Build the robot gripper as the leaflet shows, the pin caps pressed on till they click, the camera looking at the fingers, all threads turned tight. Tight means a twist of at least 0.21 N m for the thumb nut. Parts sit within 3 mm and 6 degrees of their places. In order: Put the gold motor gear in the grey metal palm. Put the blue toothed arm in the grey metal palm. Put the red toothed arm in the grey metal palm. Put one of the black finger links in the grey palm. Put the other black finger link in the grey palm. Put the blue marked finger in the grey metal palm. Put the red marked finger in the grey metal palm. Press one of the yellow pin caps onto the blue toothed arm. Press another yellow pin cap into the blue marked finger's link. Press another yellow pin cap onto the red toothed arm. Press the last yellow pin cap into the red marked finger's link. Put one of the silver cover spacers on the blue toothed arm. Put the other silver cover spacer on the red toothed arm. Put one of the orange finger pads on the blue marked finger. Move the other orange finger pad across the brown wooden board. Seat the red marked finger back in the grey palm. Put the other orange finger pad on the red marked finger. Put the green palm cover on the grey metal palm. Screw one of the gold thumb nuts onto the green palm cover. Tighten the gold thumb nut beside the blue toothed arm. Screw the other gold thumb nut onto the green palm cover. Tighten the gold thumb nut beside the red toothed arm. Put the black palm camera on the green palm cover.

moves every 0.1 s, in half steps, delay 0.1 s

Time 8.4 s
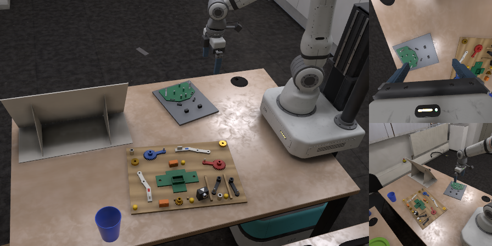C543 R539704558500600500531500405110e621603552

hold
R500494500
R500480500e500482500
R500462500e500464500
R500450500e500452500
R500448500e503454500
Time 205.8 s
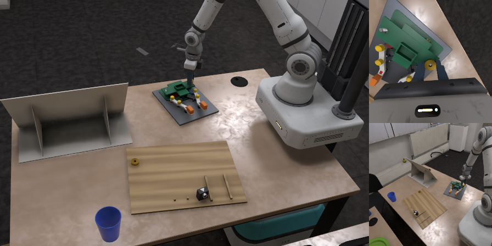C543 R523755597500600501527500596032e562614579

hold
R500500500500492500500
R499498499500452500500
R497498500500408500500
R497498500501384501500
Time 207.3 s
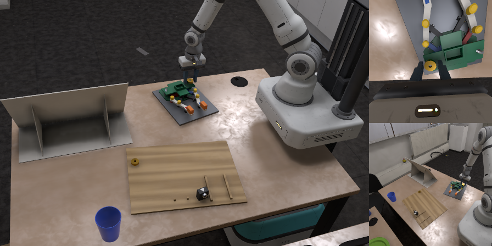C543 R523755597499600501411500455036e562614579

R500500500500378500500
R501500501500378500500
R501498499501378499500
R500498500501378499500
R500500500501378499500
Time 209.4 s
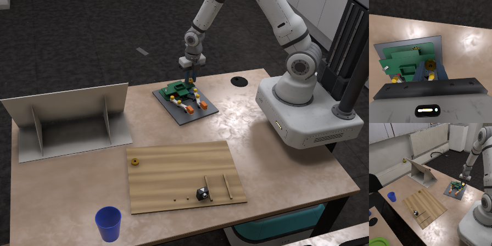C543 R523755597500600500589500546027e562614579

R500500500499616501500
R500500500499620501500
R500500500499622501500
R500500500499622501500
R500500500499622501500
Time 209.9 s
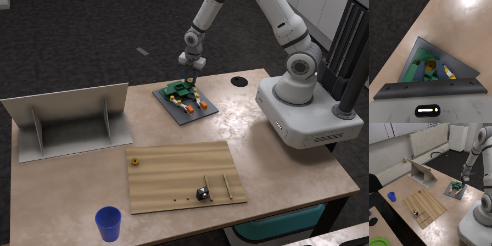C543 R523755597500600500587501450027e562614579

R500500500499622501500
R500500500499622501500
R501500499499622501500
R501500499499622501500
R501500499499622501500
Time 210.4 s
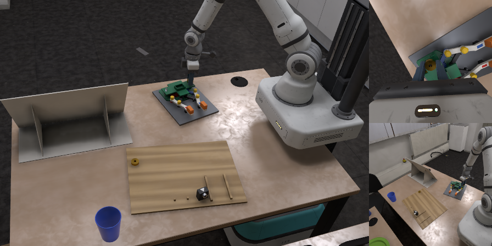C543 R523755598499600501499501400027e562614579

R501500499499622501500
R501500499499622501500
R501500499499622501500
R501500499499622501500
R501500499499622501500
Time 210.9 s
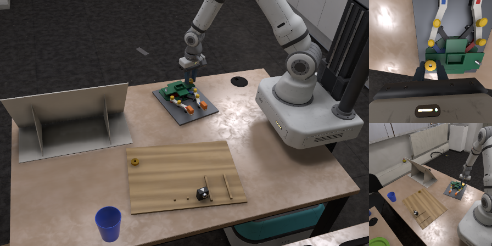C543 R523755598500600501413500452027e562614579

R500500497499622501500
R500500497499622501500
R500500497499622501500
R500500497500622503500
R500500497500622503500
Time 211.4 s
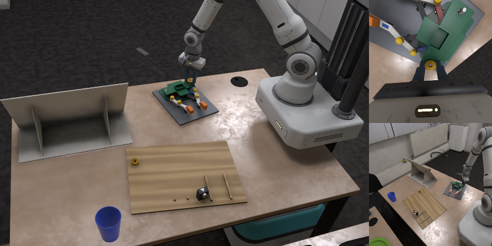C543 R523755598500600501415500553027e562615579

R499500499500622503500
R499500499500622503500
R499500499500622503500
R499500499500614503500
R499500499500574503500
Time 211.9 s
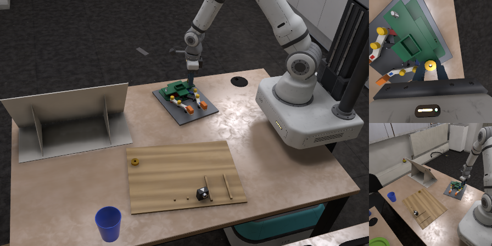C543 R523755598500600500504500600027e562615579

R499500499499532501500
hold
hold
R499500499500500500510
R499500499500500500509
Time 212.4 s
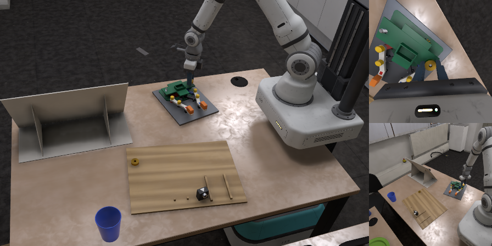C543 R523755598500600500527500596027e562615579

hold
hold
R501500501499492501500
R500500500500452500500
R500500500500408500500
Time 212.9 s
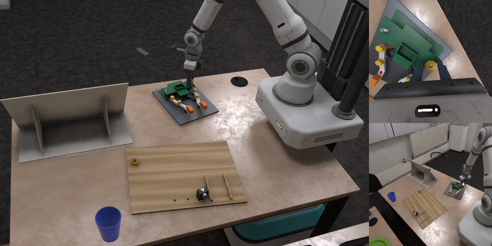C543 R523756597499600500523500597036e562615579

R500498500501384501500
R501498501500380500500
R500498500500378500500
R500500500500378500500
R500500500501378501500
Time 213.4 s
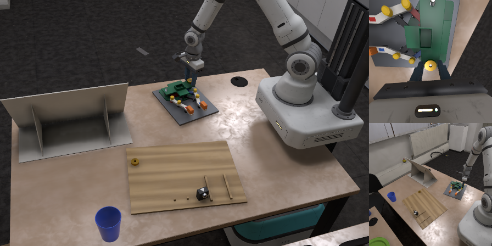C543 R523755597499600500430500572036e562614579

R500500500503378500500
R500500500501378499500
R500500500501378499500
R500500500500378500500
R500500500500378500500
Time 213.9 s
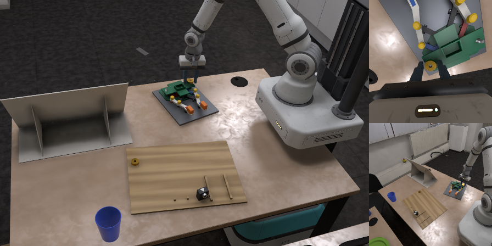C543 R523755598499600501403499474036e562615579

R500500500500378500500
R500500500501378499500
R500500500501378499500
R500500500500378500500
R500500500500378500500
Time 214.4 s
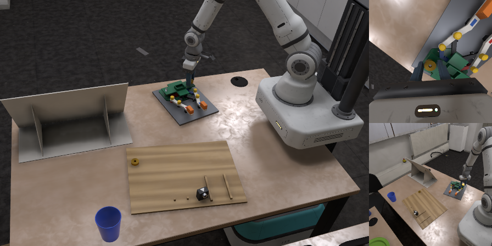C543 R523756597500600500475500403036e562615579

R501498501500378500500
R500498500503378500500
R500500500501378501500
R501500499500378500500
R500500500501380499500
